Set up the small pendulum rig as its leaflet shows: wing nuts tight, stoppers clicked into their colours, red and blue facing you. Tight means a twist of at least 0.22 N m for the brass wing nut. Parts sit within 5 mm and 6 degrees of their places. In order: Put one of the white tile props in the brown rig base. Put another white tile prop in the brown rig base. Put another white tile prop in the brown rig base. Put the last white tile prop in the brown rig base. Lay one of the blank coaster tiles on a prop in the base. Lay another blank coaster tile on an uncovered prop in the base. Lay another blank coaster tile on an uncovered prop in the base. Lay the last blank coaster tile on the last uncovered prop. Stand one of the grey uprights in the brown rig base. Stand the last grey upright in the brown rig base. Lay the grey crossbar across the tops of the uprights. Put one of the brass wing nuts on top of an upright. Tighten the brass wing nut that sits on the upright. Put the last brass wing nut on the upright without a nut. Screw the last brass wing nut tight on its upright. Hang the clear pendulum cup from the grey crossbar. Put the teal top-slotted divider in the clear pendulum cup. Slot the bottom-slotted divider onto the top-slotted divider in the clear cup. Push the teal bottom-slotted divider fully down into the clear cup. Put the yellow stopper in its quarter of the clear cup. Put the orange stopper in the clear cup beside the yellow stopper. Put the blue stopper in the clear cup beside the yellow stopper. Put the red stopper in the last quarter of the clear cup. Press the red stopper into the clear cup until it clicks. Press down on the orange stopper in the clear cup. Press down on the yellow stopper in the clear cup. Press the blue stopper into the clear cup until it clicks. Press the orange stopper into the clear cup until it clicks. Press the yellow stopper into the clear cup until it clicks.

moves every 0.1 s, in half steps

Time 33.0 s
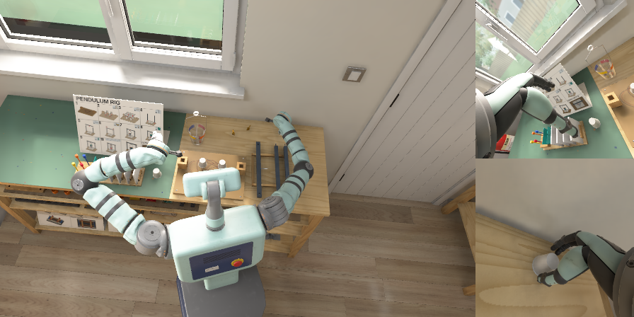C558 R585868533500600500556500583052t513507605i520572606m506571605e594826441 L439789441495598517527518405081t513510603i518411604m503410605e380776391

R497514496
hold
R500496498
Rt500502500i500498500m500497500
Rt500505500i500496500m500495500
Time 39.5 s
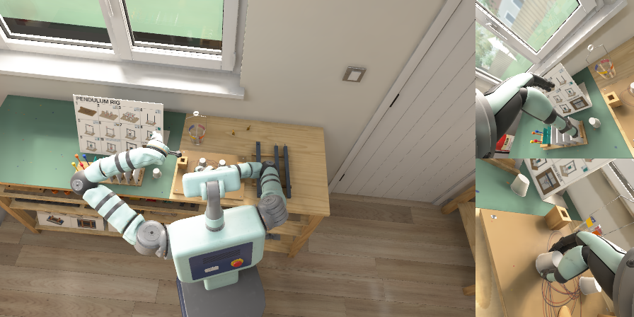C558 R477865449501600501456500590031t513515604i520560605m505559605e556839448 L438789441495598517527518405081t513510603i518411604m503410605e380776391

R502506498
Rt501509499i499496500m500495499
R502498498t500503500i500499500m500498500
Rt500499500i500501500m500501500
Rt500499500m500501500
Rt500498500i500502500m500502500
Rt500498500i500502500m500502500
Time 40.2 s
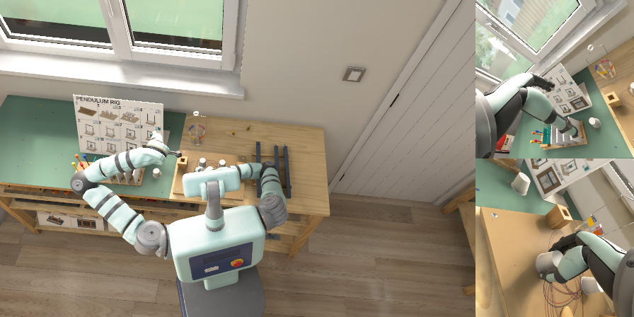C558 R477866449501600501456500590036t513513605i520562605m505561606e557840448 L438789441495598517527518405081t513510603i518411604m503410605e380777391

Rt500495500i500507500m500507500
Rt500494500i500508500m500509500
Rt500496500
hold
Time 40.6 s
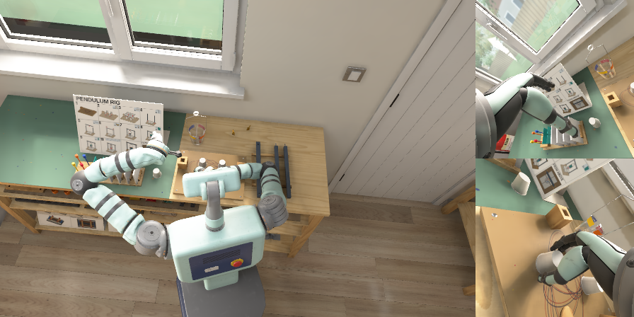C558 R477866449501600501456500590050t513508605i520570605m505570606e557840448 L438789441495598517527518405081t513510603i518411604m503410605e380776391

hold
hold
hold
hold
hold
Li501500500
Lm501500500
Li502500500m502500500
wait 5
R500466498 L490510512493494497500t500495501i500508501m500506500
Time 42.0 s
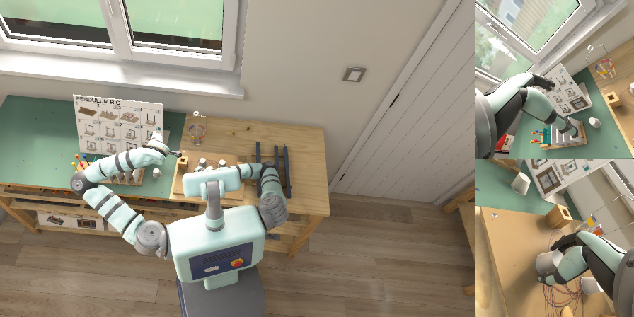C558 R477865449501600501456500590050t513508605i520570605m505570606e557840448 L438789441495599516528517405081t513510603i520412604m505411605e380776391

R500434498498500500500 L475528526489490496500t500489501i500514501m500511500
R502412502494502499500 L472556528492490497500t500488501i500513500m500512500
R507400505490502499500 L474580526494492499500t500488500i500504500m500512500e487572510
R522398511488500500500 L477590524496494499500t500496500i500504500m500505500
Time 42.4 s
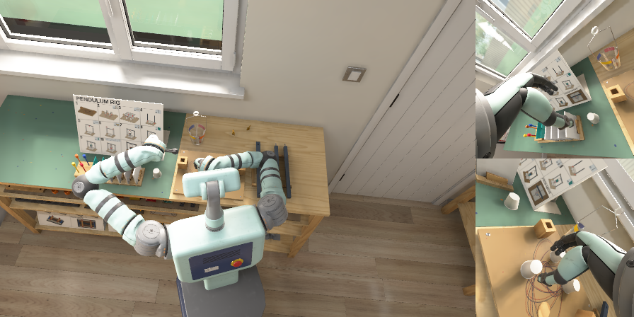C558 R478846450501600496456504590050t513508605i520570605m505571606e554826454 L432804448497600509535510407058t513496605i520425605m505425605e378786392

R541402516486500500500e537424519 L479594521496496499500t500496500m500504500
R561412519486500500500e558440508 L481594519496496499500t500491500i500507500m500504500
R578424521490500499500e574452497 L483594519498494498500t500498500i500501500m500502500
R587432518494500499500e583458488 L483594519498494498500t500492500i500504500m500505500
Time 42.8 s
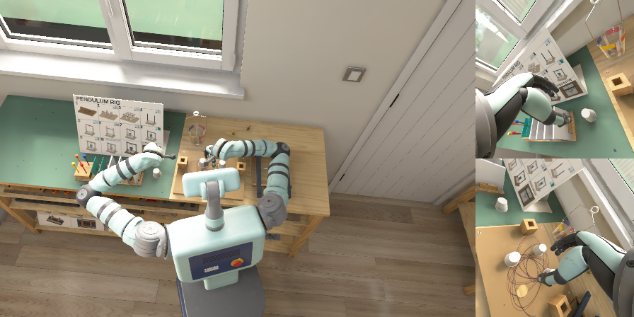C558 R492828454500599488456511589050t513508605i520570605m505571606e566811456 L427825452499600506538506408049t513491605i520430605m505429605e376804392

R591436511496500499500e588460481 L483594519496496501500t500502500i500498500m500499500
R587434497500500500500e581454474 L484594516496496501500m500499500
R583428486504500499500e574446469 L486596514496494499500i500498500
R575422477510500497500e568438466 L488596512496494499500
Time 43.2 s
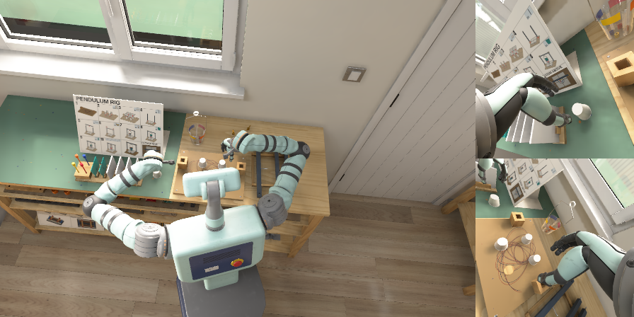C558 R510813453500599490456509589050t513508605i520570605m505571606e585801451 L424847456499600502542502409051t513492605i520429605m505429605e377822389

R570418469514500498500e561432459 L491590507496494499500
R570418469514500498500e560440453 L494554503t500501500
R569428474514500498500e559456449 L498516500500498500500
R544454483e534474467
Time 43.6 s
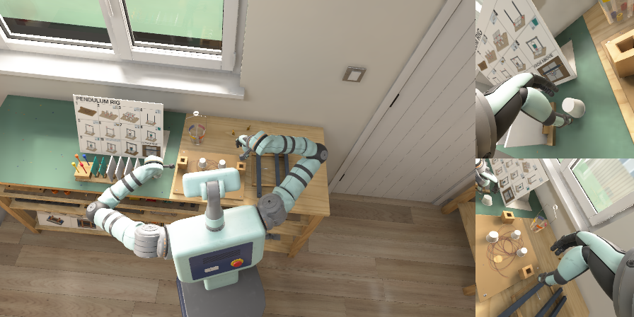C558 R524798448500600501456499590050t513508605i520570605m505571606e599788440 L422857457500600500544500410052t513493605i520429605m505429605e379830386

R517482493502500498500
hold
hold
hold
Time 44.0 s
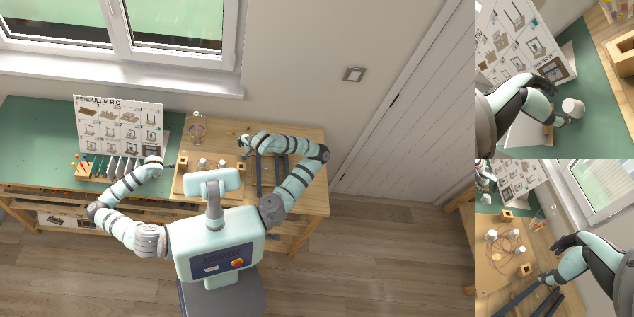C558 R525797448501600500456500590050t513508605i520570605m505571606e601786439 L422858457500600500544500410052t513493605i520429605m505429605e379830386

hold
hold
hold
R498498498
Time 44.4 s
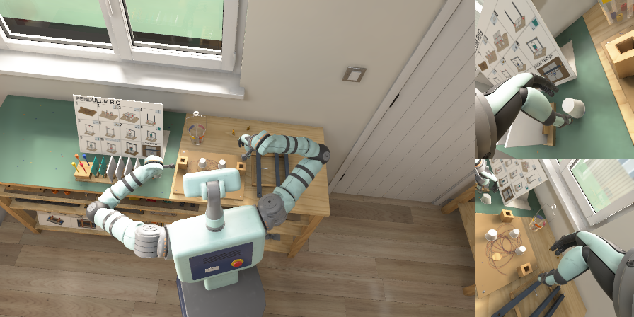C558 R525797448501600500456500590050t513508605i520570605m505571606e601786439 L422857457500600500544500410052t513493605i520429605m505429605e379830386

L502496500
hold
hold
hold
L500518498
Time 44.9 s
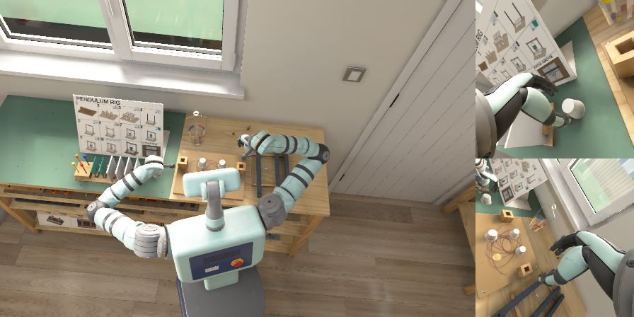C558 R525797448501600500456500590050t513508605i520570605m505571606e600786439 L423857457500600500544500410052t513493605i520429605m505429605e379830387

L500536500
L500538502
L500534500
L502532498
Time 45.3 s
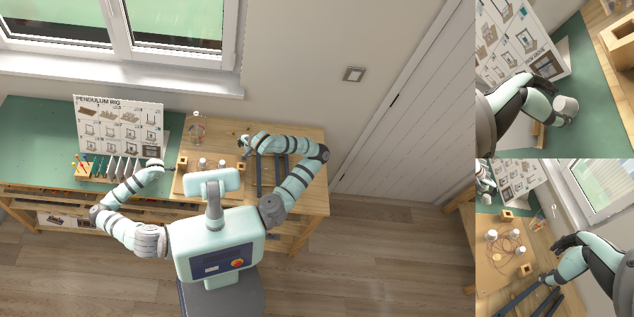C558 R525797448501600500456500590050t513508605i520570605m505571606e600786439 L423866458500600500544500410052t513493605i520429605m505429605e380835385

L502530498
L500518498
hold
hold
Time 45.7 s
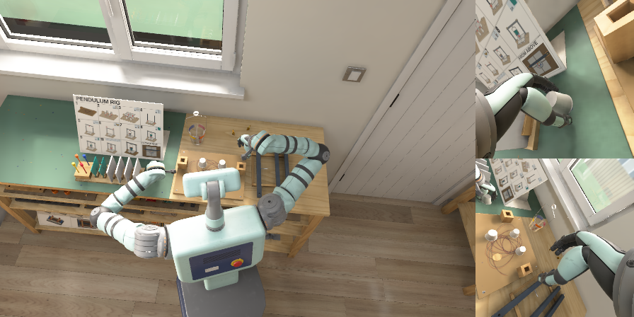C558 R525797448501600500456500590050t513508605i520570605m505571606e600786439 L423870458500600500544500410052t513493605i520429605m505429605e381837384

Lt500498500i500502500m500503500
Lt500496500i500505500m500505500
Lm500505500
Lt500496500i500505500m500505500
Lt500496500i500505500m500505500
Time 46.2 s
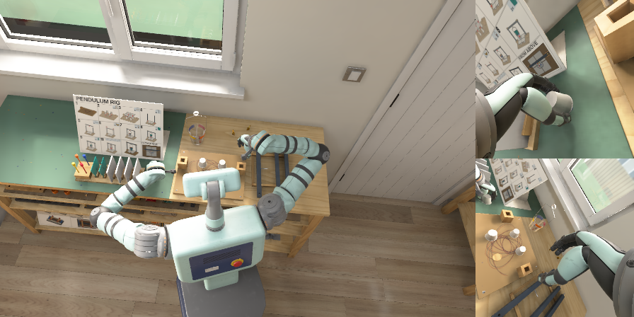C558 R525797448501600500456500590050t513508605i520570605m505571606e600786439 L423870458500600500544500410043t513489605i520434605m505434605e381837384

Lt500496500i500505500m500505500
Lt500496500i500505500m500505500
Lt500496500i500505500m500505500
Lt500500499i500505500m500501500
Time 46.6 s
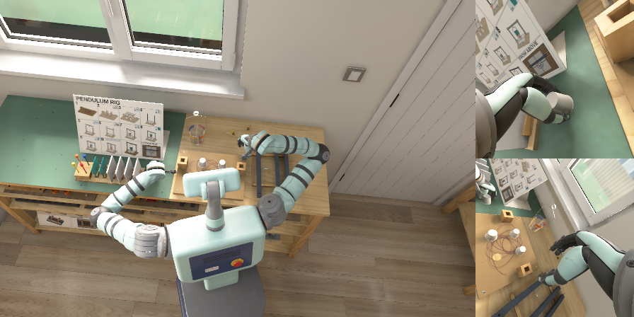C558 R525797448501600500456500590050t513508605i520570605m505571606e600786439 L423870458500600500544500410034t513486605i520439606m505439606e381837384

Lt500497499i500501499m500501499
Lt500492499i500502499m500503499
Lt501487498i499503499m500505498
Li499505499
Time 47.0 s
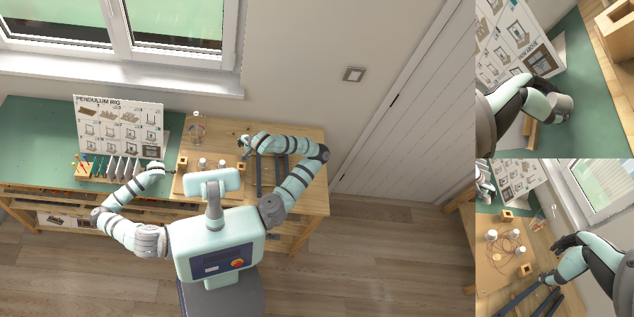C558 R525797448501600500456500590050t513508605i520570605m505571606e600786439 L423870458500600500544500410033t513485604i520440605m505440605e381837384

Lm500506498
Li500506499
hold
hold
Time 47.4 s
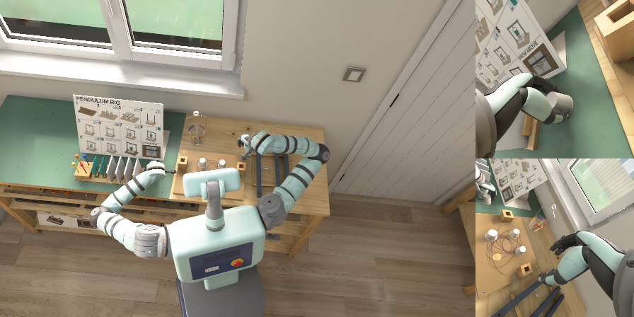C558 R525797448501600500456500590050t513508605i520570605m505571606e600786439 L423870458500600500544500410032t513485604i520440605m505440605e381837384

L500474498
L504450497500502500500
L518434495500508500500
L535428493500514500500
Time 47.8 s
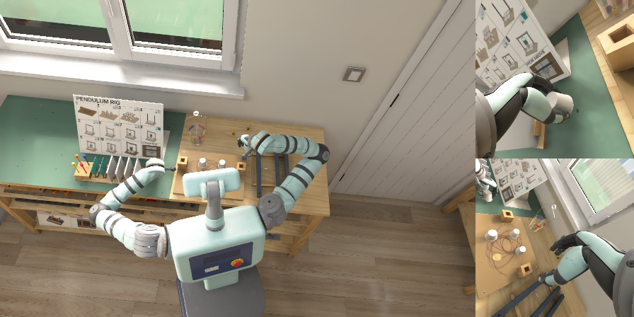C558 R525797448501600500456500590050t513508605i520570605m505571606e600786439 L424862458500600500541500409032t513485604i520440605m505440605e380833386

L561436489500518500500
L585452486500520500500
L597466484500518500500
L603476483500514498500
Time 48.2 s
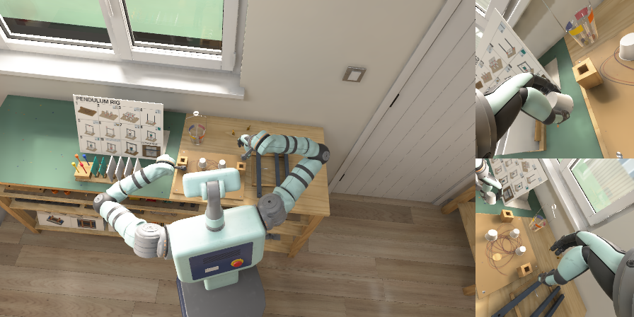C558 R525797448501600500456500590050t513508605i520570605m505571606e600786439 L441851455500600501529501404032t513485604i520440605m505440605e385828397

L602482481500514498500
L602486481500514500500
L605490483500514500500e569494555
L603496483500514498500e574500548
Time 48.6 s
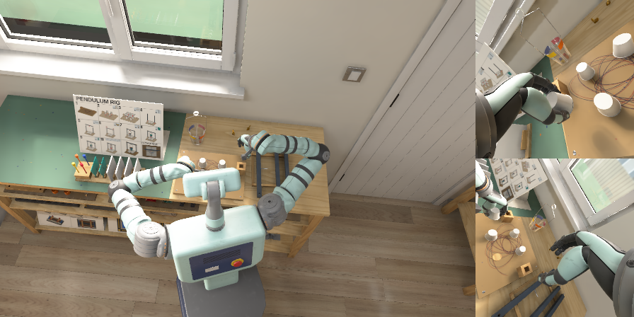C558 R525797448501600500456500590050t513508605i520570605m505571606e600786439 L464849452499600501518501402032t513485604i520440605m505440605e399824410

L602500481500514498500e577500541
L602506481500514498500e580504537
L602512481500516498500e581516527
L596522482500518498500e579530515
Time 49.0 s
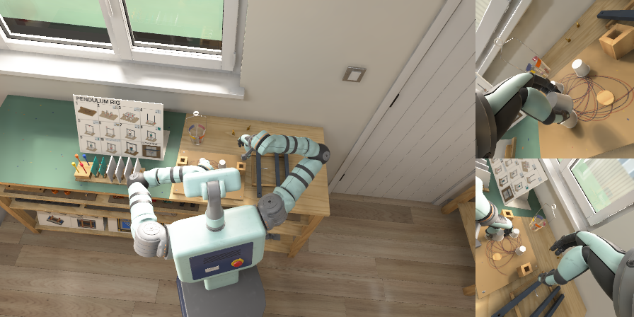C558 R525797448501600500456500590050t513508605i520570605m505571606e600786439 L487851449500600500508500400032t513485604i520440605m505440605e417825419

L583542484500522500500
L565556486502522498500
L535538491502514498500
hold
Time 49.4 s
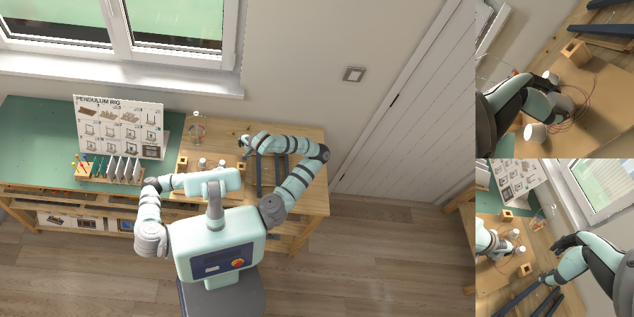C558 R525797448501600500456500590050t513508605i520570605m505571606e600786439 L502860446499600500494500400032t513485604i520440605m505440605e427833418

hold
hold
hold
L500498498
hold
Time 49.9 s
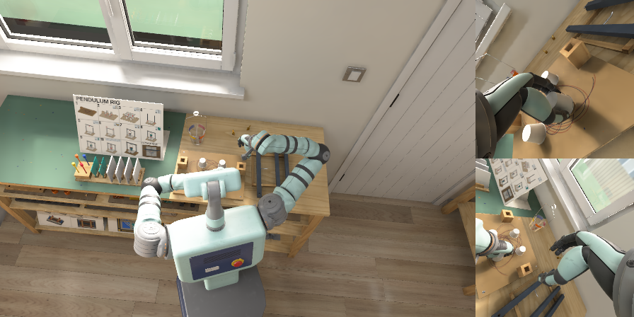C558 R525797448501600500456500590050t513508605i520570605m505571606e600786439 L502861446500600500493500400032t513485604i520440605m505440605e427834418

L498504498
L496516501
L496522501
L496518501
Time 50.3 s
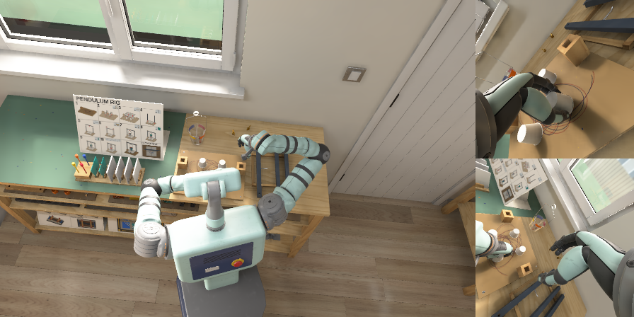C558 R525797448501600500456500590050t513508605i520570605m505571606e600786439 L501864447500600500493500400032t513485604i520440605m505440605e427836417

L498510498
hold
L499498496t501494499i499503499m500503499
Lt500499500i500501500m500501500
